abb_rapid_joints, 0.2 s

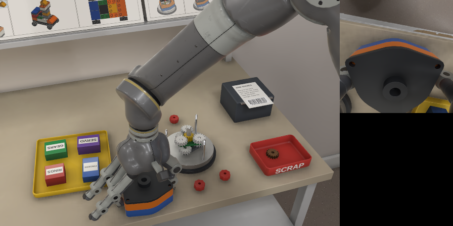R joints -29 33 14 108 -20 46 -69, 457 350 825, -1 4 -100, -25 97 4, 101, tips 0 -67 176, 30 124 158, 0 57 178, -30 121 160. Torso joints 682. Base. Camera -134 397 1514, 78 -14 -61, -18 -98 0
MoveAbsJ [-29.3,32.7,13.6,107.6,-20.3,46.0,-69.4], vmax, fine, tool0;
g_MoveTo 101.4;
Set_thumb [0.0,-67.5,175.7];
Set_index [30.3,123.6,158.0];
Set_middle [0.0,57.2,177.9];
Set_ring [-30.3,121.1,160.2];
Set_torso [682.2];
Set_base [0.0,0.0,0.0];

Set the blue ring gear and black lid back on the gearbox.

MoveAbsJ [-29.2,32.2,13.7,107.5,-20.3,46.7,-69.7], vmax, fine, tool0;
g_MoveTo 85.2;
Set_thumb [0.0,-54.1,176.8];
Set_index [30.3,115.8,164.2];
Set_middle [0.0,38.2,176.9];
Set_ring [-30.3,113.3,166.0];
